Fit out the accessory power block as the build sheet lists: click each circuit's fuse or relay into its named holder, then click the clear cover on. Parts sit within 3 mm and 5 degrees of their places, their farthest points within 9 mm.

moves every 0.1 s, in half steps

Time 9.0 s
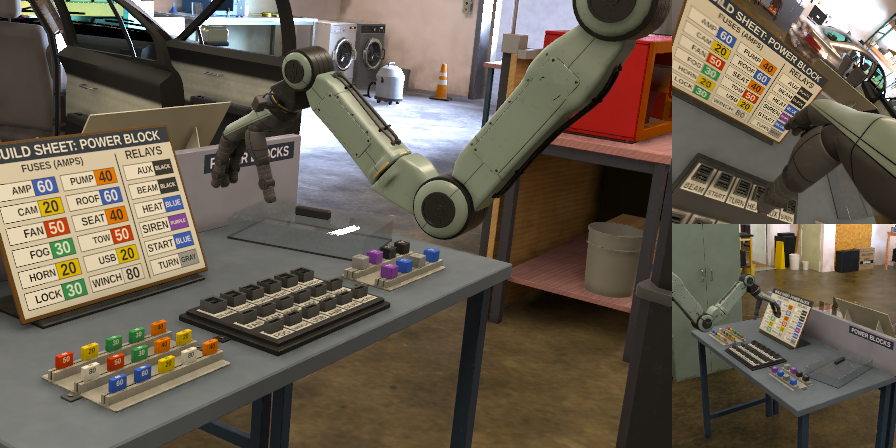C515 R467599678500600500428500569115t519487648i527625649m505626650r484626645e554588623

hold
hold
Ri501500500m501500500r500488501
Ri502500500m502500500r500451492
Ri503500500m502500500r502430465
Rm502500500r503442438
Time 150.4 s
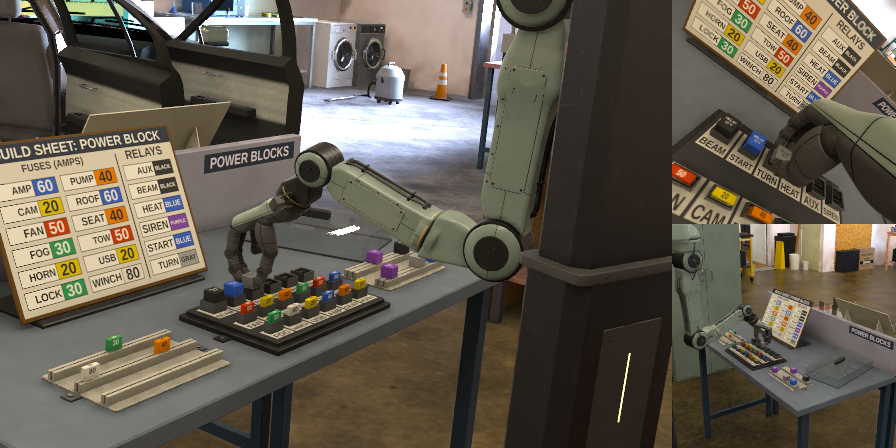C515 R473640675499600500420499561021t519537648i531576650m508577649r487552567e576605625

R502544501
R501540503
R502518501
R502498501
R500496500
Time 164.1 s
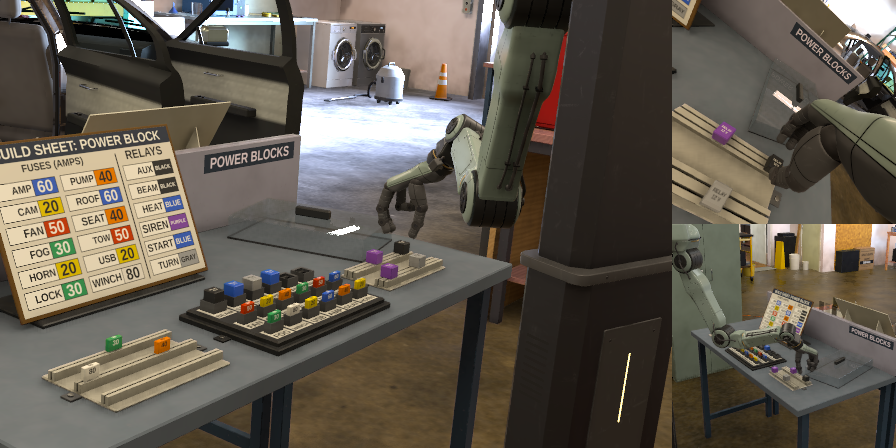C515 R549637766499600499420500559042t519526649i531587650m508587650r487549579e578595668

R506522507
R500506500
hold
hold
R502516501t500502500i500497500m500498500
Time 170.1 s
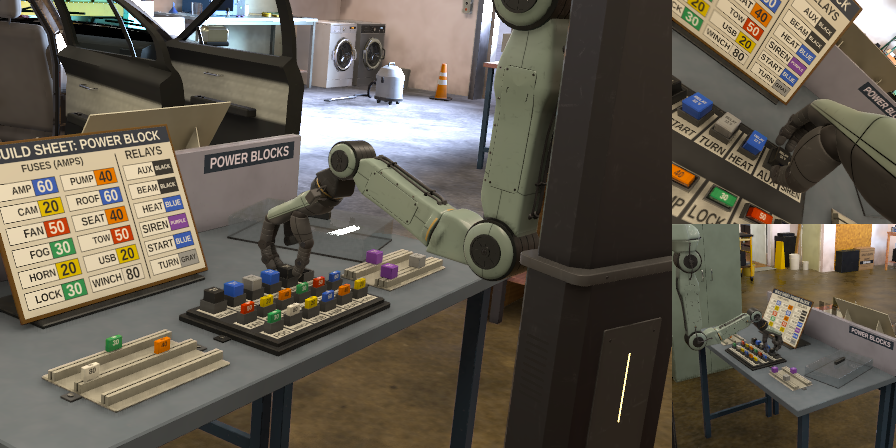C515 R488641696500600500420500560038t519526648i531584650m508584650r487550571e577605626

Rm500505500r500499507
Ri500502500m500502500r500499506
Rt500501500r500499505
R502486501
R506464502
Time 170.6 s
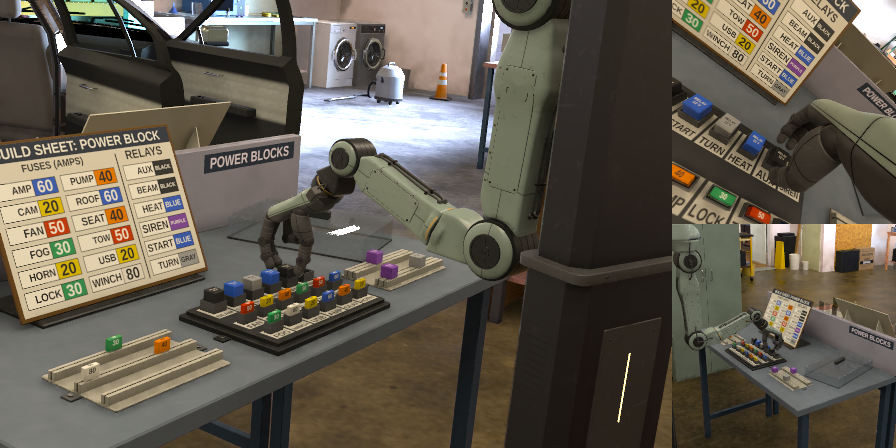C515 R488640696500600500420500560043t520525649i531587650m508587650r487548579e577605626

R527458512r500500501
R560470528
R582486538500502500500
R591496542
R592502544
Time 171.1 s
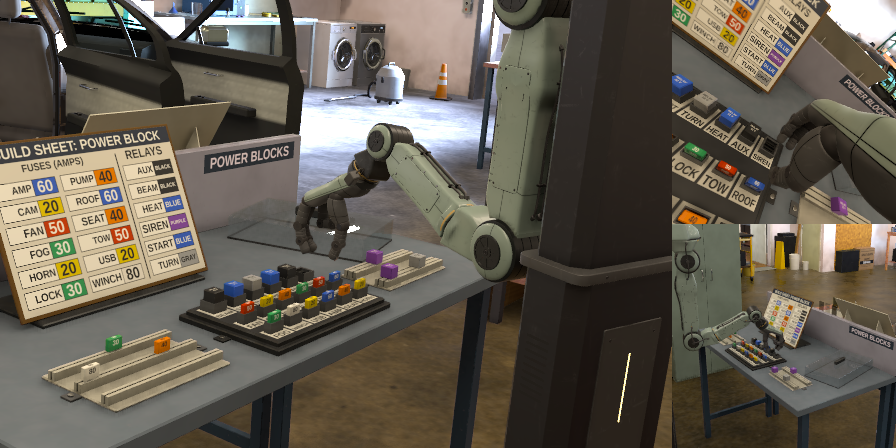C515 R507633705499600500421499561042t519525649i531587650m508587650r487548580e579605623

R590504544499502497500
R589502541
R589502543501502498500
R590504544
R589508543501502498500
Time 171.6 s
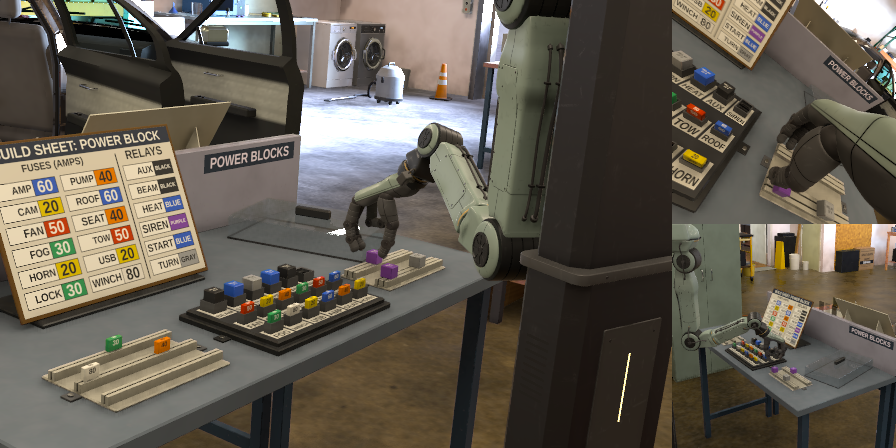C515 R530634716499600500421499562042t519525649i531587650m508587650r487548580e579605623

R569518532
R540528519
R516528508
R506514502
hold
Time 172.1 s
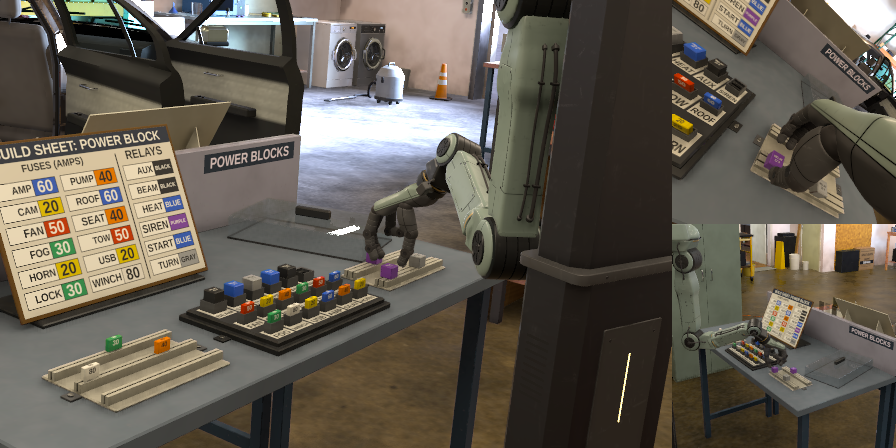C515 R540639721500600500422500562042t519525649i531587650m508587650r487548580e579605624

hold
hold
R500516500500496500500t500503500i500495500m500497500
R502530501500492500500t500505500i500494500m500495500
R502528501t500505500i500494500m500495500
R502516501t500504500i500494500m500495500
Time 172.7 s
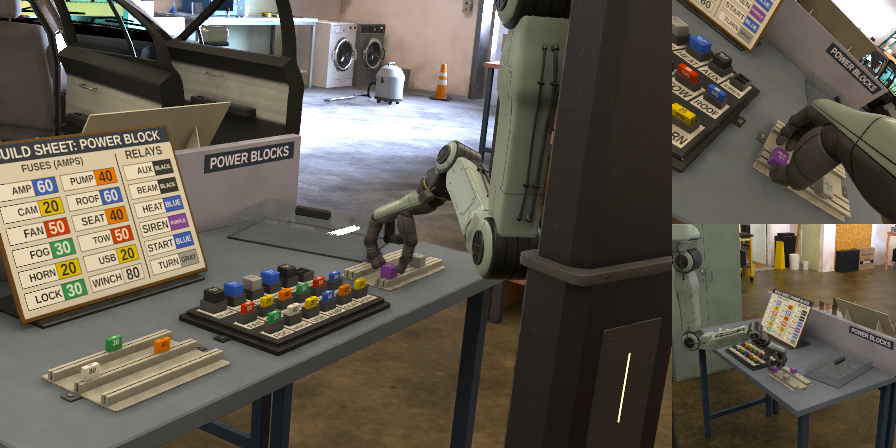C515 R541644721500600500420500559033t520530649i531581650m508582650r487548580e579605624

R501508498t500504500i500494500m500495500
R500502500t500504500i500494500m500495500
Rt500504500i500498500m500495500
Rt500501500m500500499
Rt501511497i499492498m500495498r500500498
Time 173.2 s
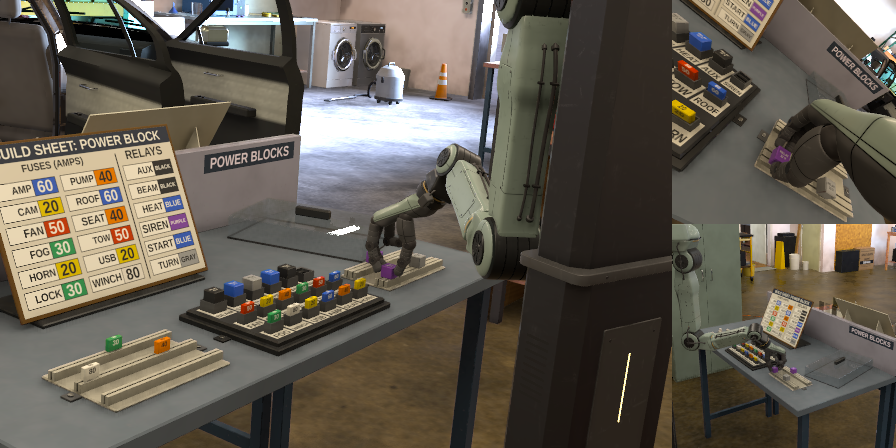C515 R541645721500600500420500560025t520533649i531577651m508577650r487548580e579605623

R501496498t502523493i498486496m499490496r500500496
R500476500t503532488i497482493m499485493
R498454499m499485494r500500496
R485438494i497481494m499485494r500500497
R466434489r500500497
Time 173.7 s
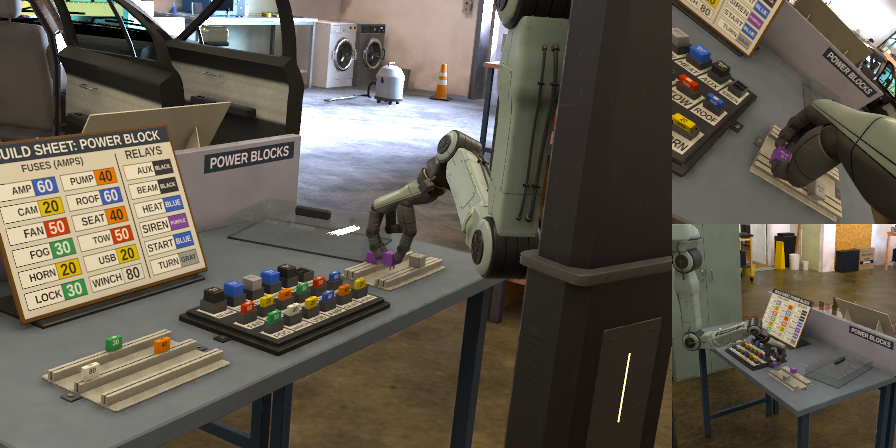C515 R540638721500600500420500560021t520536648i530575650m508576649r487548575e579605625

R439456482r500501497
R418484474
R408498471i498481493m500485494r500501497
R408500471
R408500471r500501497
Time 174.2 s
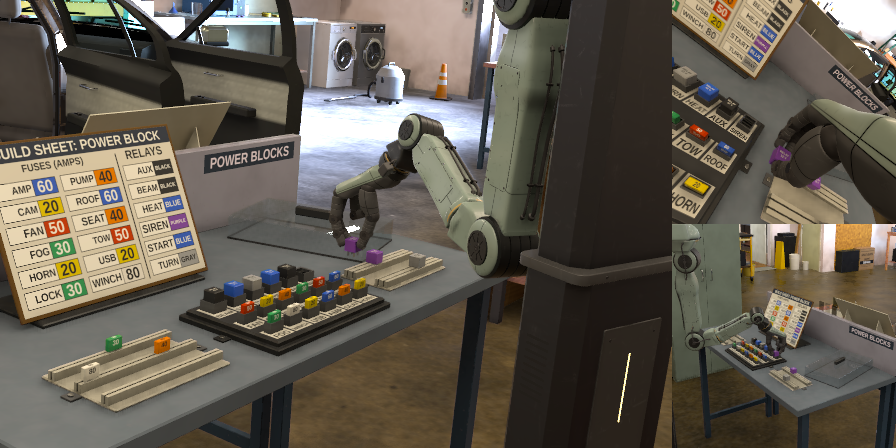C515 R518630714501600500420500560021t520536648i531575651m508576650r487550570e578605627

R410502471
R412504472
R420510475r500501499
R446522484
R477530494
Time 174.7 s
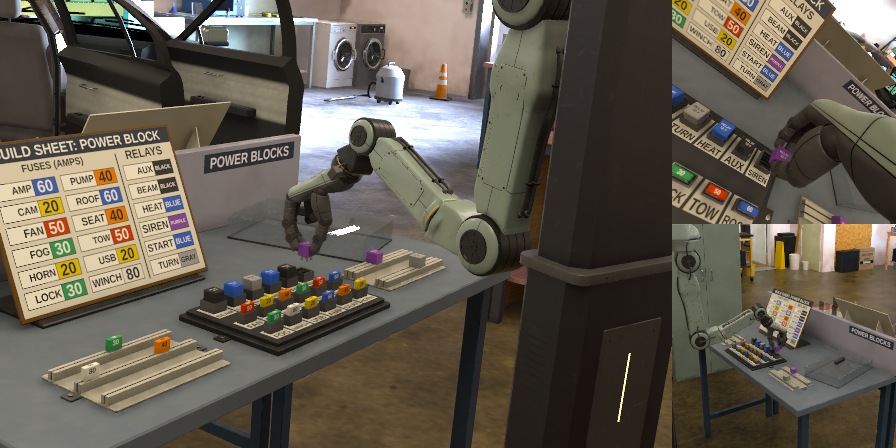C515 R497632707501600500420500560021t520535648i531575650m508576650r487551568e574605630

R494520498
R500506500
hold
R500500500500498500500
hold
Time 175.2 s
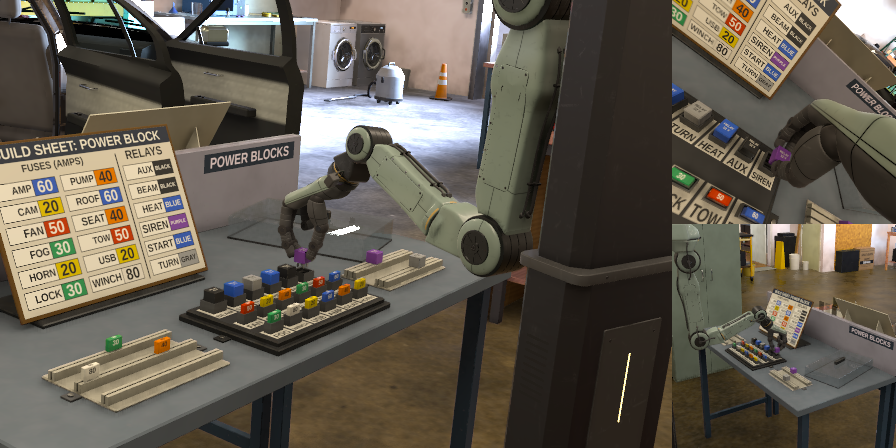C515 R495636706500600500419500559021t520535648i531575650m508576650r487551567e575605629

hold
R502508501500506500500
R502516501500508500500
R502522501500506500500
R500526500
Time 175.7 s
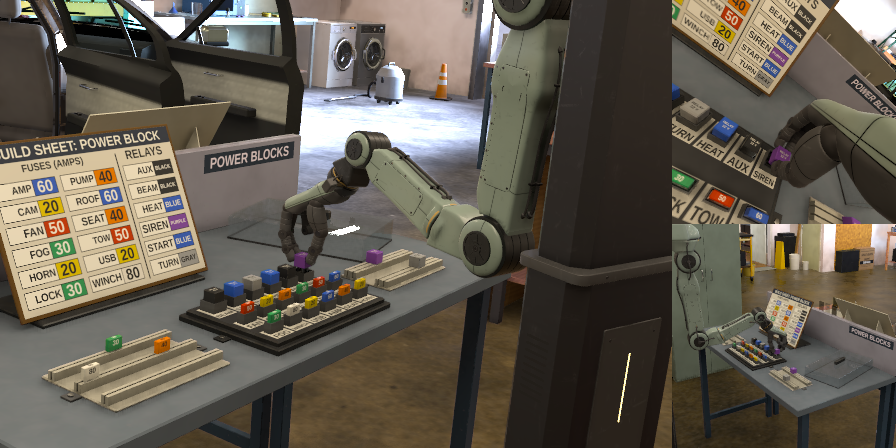C515 R496638707500600500421500562021t520535648i531575650m508576650r487551567e575605628

R500534500
R500542500
R500544500
R500538500
R501518498
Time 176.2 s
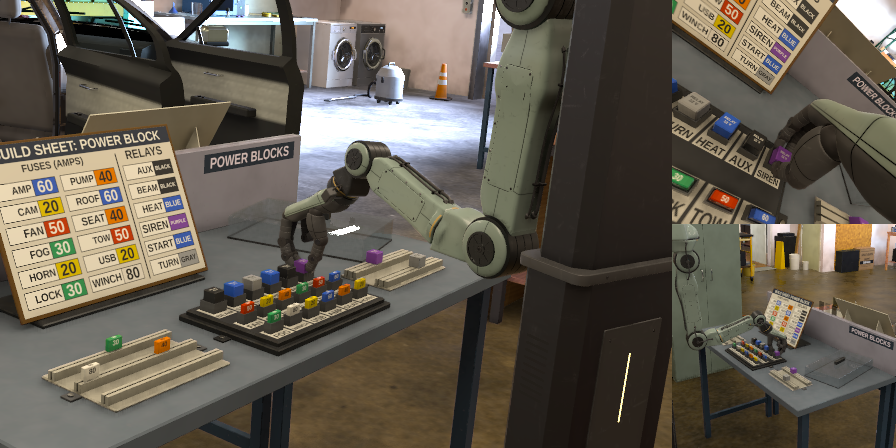C515 R495642707499600501422498563021t519534648i531573650m508575649r487551567e576605627

R501500498
R500498500
R503498499
hold
hold
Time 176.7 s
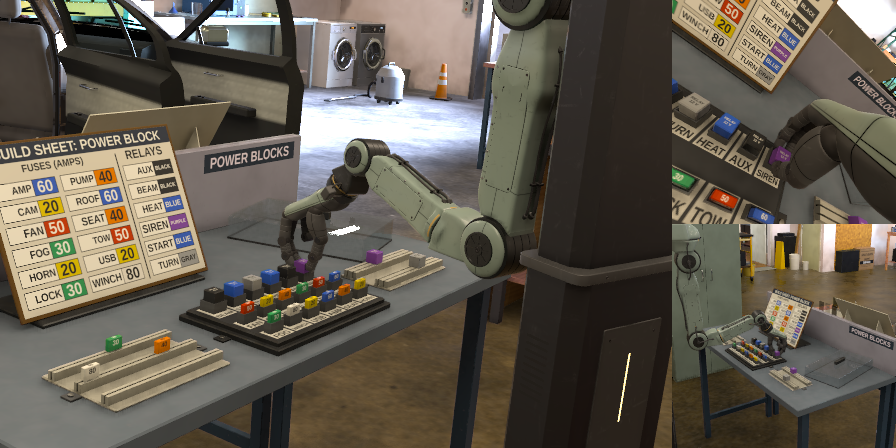C515 R496642707500600500422500563021t519535648i531574650m508575649r487551567e576605627

R500498500t503525493i498487496m499489496
Rt501509498i499496499m500496499
Rt500500499i500501500m500501500
Rt500500499
Rt500499500i500500499
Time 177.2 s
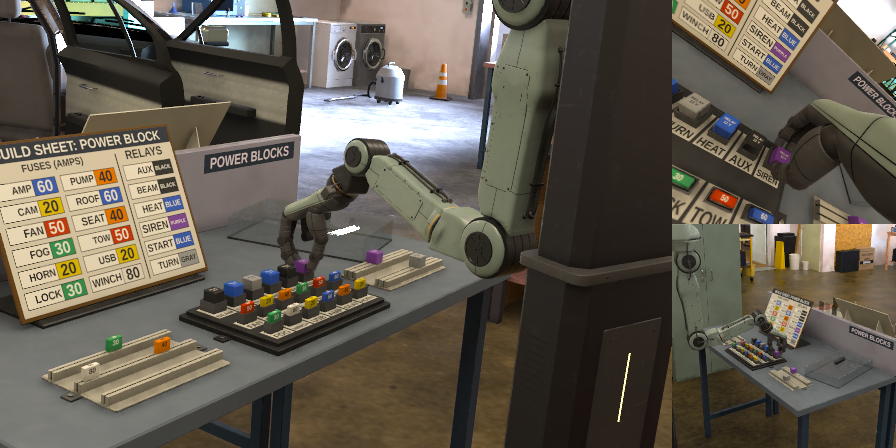C515 R496641707500600500422500562026t519532648i532576650m508577650r487551567e576605627

Ri500501500m500501500
Rt500498500i500503500m500503500
Rt500494500i500509500m500507500r500499503
Rt500495500i499507500r500497507
Rt500498501r500498509
R500496500m500501500
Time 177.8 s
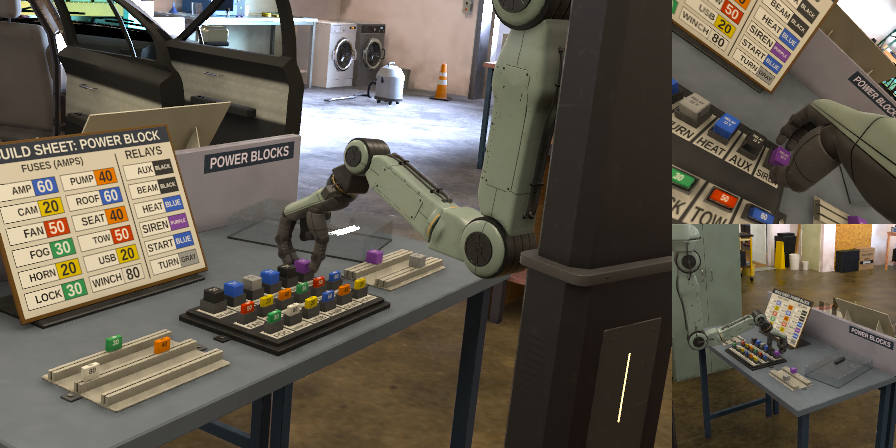C515 R496641707500600500422500562038t519527648i531584650m508584650r487549574e576605627

R501476504500502500500r500500505
R502456513500506500500
R501460543500516500500
R503474573500528500500r500500501
R503486586500534500500
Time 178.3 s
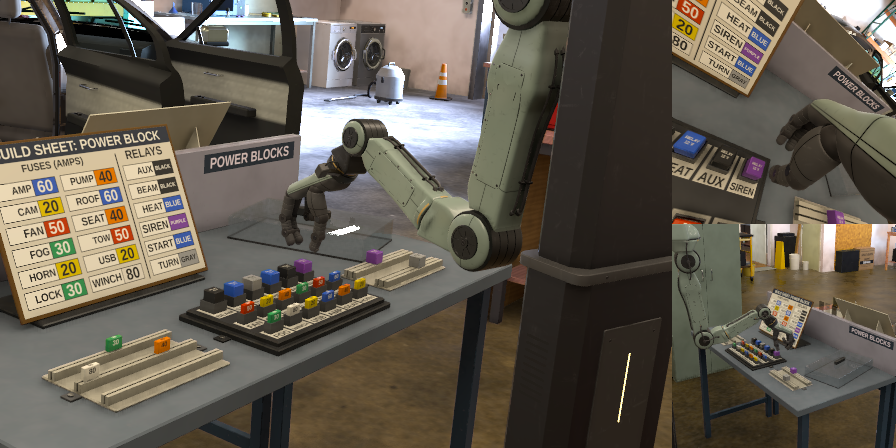C515 R496633718500600500433500574037t519528649i531584650m508584650r487549579e571604634

R504494589500536500500
R504496589501536498500
R504494589501536498500
R504494589502536501500
R504496589502534501500
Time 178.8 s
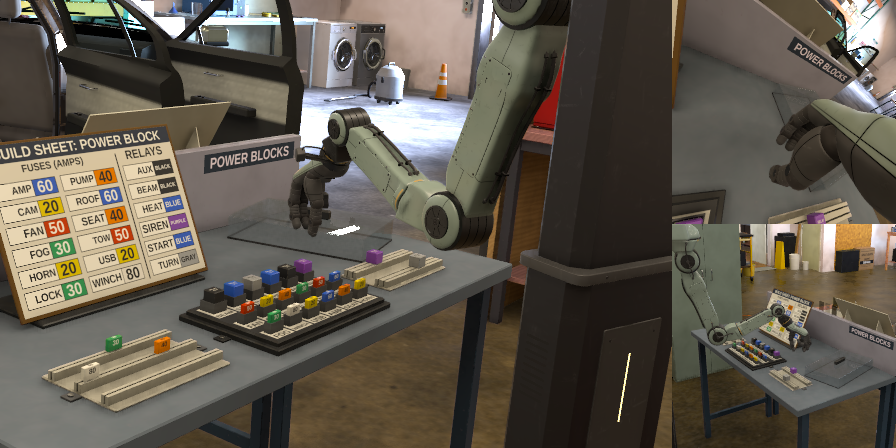C515 R497631743499600499461501592037t519528649i531584650m508584650r487549579e561600648

R504496589503534499500
R504494589503536499500
R504494589503536499500
R504494589503536499500
R504494589502536501500
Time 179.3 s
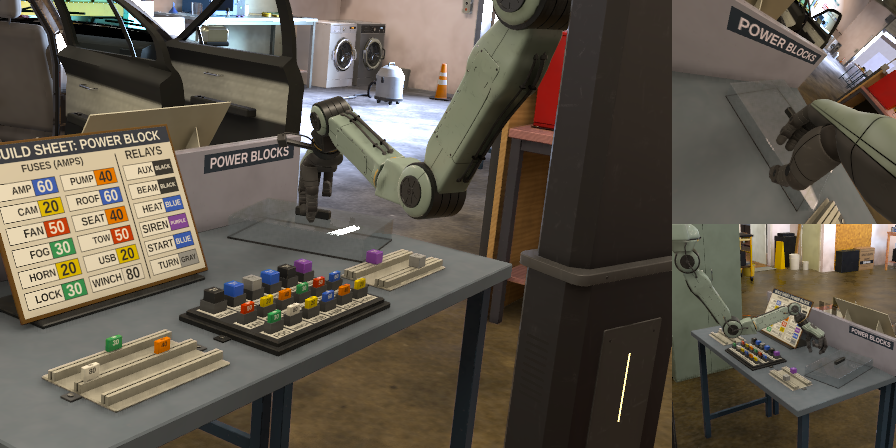C515 R498630765500600500491500600037t519528649i531584650m508584650r487549579e551592666

R504496589502534501500
R503496584501534498500
R502494582503532499500
R502496571503528499500
R501498560502524501500
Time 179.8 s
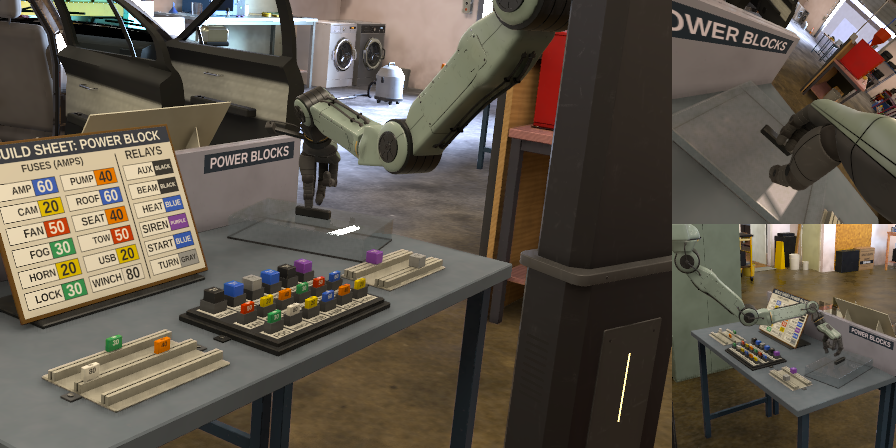C515 R499629789500600499524501597037t519528649i531584650m508584650r487549579e541576684

R501498556502522501500
R502508548503520499500
R502520535501514498500
R502518518500508500500
R500508506
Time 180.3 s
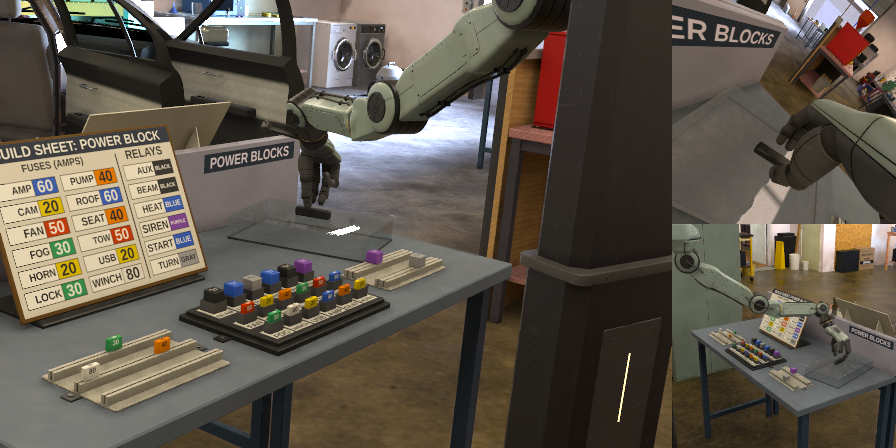C515 R499631799500600499537501593037t519528649i531584650m508584650r487549579e536560696

hold
hold
hold
hold
R501516503t500504500i500496500m500497500
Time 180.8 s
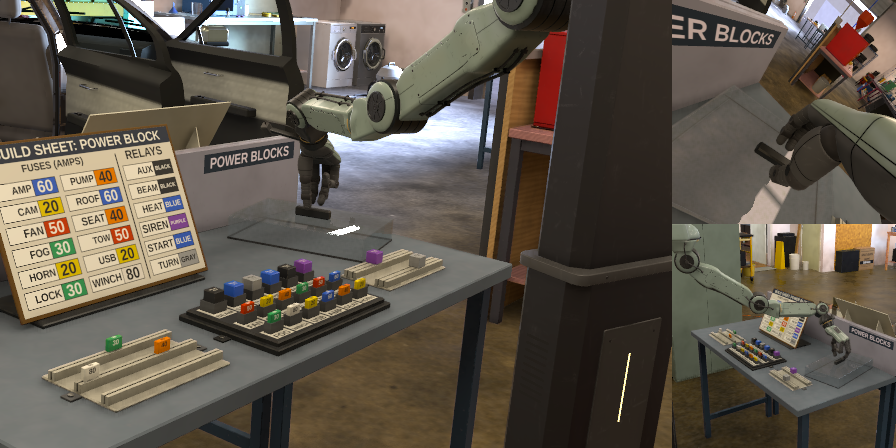C515 R499632799500600500537500593037t519528649i531584650m508584650r487549579e535560696

R505530504t500507500i500494500m500495500
R505528504i500494500m500495500
R501516503t500506500i500494500m500495500
Rt500505500i500494500m500495500
Rt500506500i500493500m500495500
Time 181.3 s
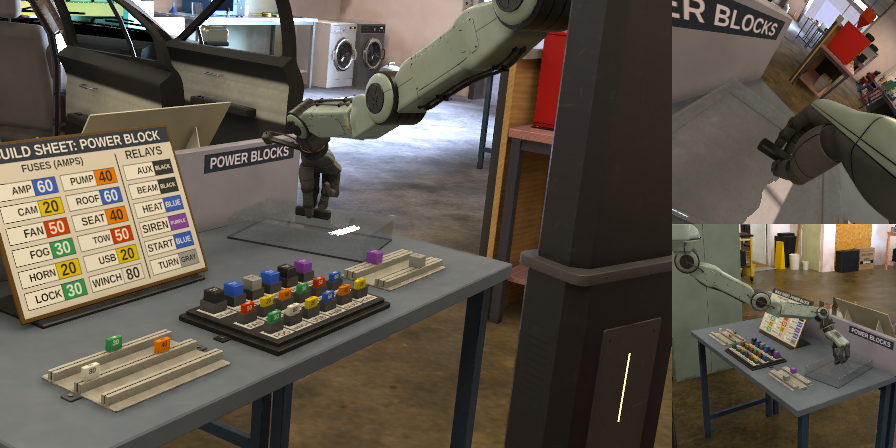C515 R500637800500600500537500593018t519537649i531574651m508576650r487549579e535556699

R501500498t500506500i500493500m500495500
Rt500506500i500498500m500495500
Rt500503499i500496499m500499500
R499502497t501514495i498490496m500494497r500500499
Rt503526490i497484494m499489494r500500496
R498498499t504533486i497481493m499485493
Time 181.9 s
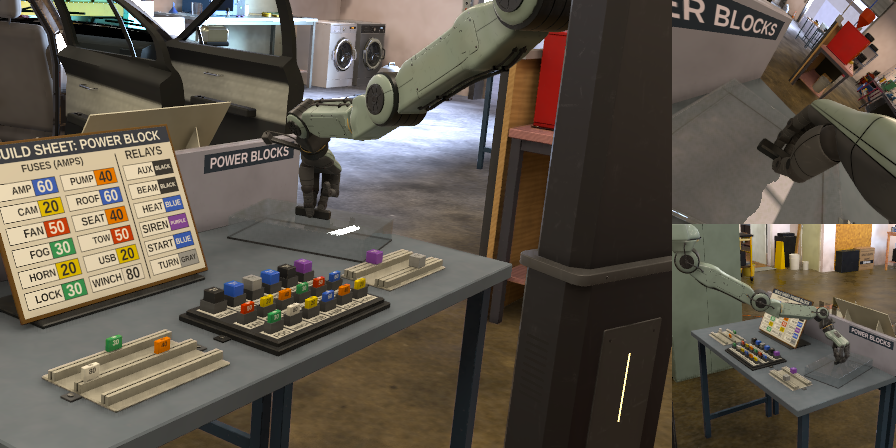C515 R500637800500600500537500593013t519541649i531572651m508573650r487549579e535557698

R501482496r500500496
R503462491i497481493r500500497
R506448483r500500497
R506440477502498501500m498485493r500501497
R508442473500496500500
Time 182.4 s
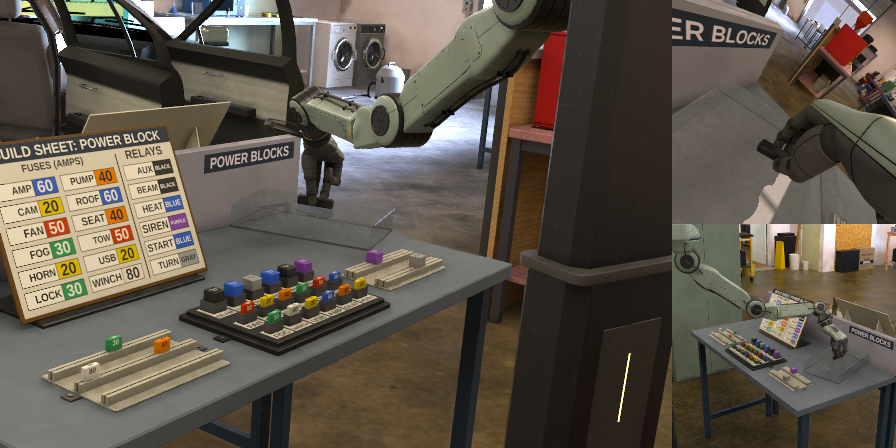C515 R501628796500600500537500593011t519542649i532571651m508573650r487549572e538567692

R510452467500494500500r500501497
R515464459500490500500
R519472449498488499500r500501497
R521476442498486499500
R523486432500480500500
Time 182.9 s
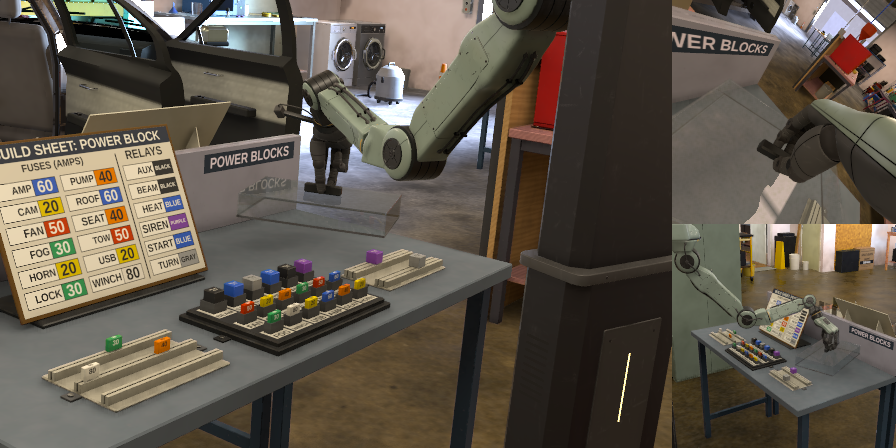C515 R505619784500600500527500596011t519542649i532571651m508573650r487551568e544580681

R526496422500478500500
R529498415498474499500
R530498407498472499500
R532498401498472499500
R531498398498470499500
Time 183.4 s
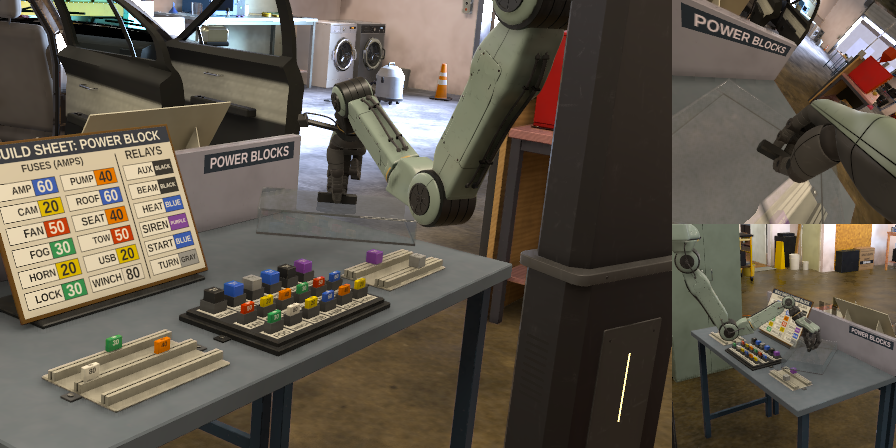C515 R513618759500600501503499600011t519542649i532571651m507573650r487551568e557596660

R526498399498468499500
R520498399498468499500t506532486m500484492r500501499
R512498398498470499500
R504498395498468499500
R496500394497468501500
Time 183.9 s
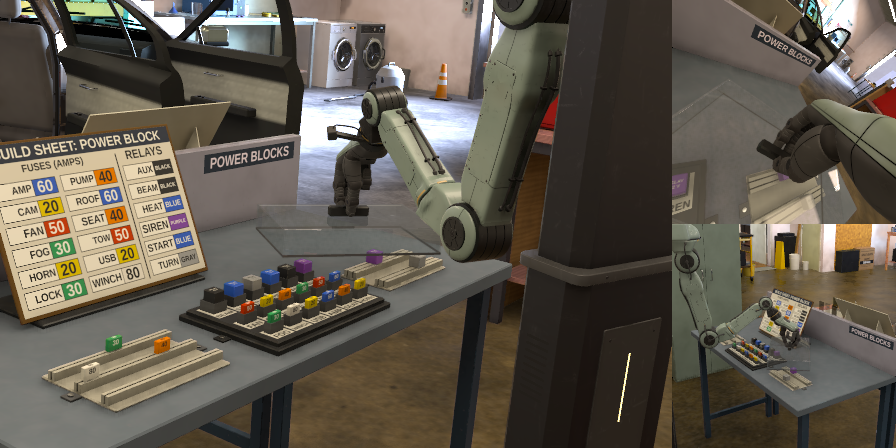C515 R518618731501600501473499596011t519542649i532571651m509573650r487552567e570603639

R489500396497468501500
R480498397498468499500
R473498400498468499500
R464500401497468501500
R457500403497470501500
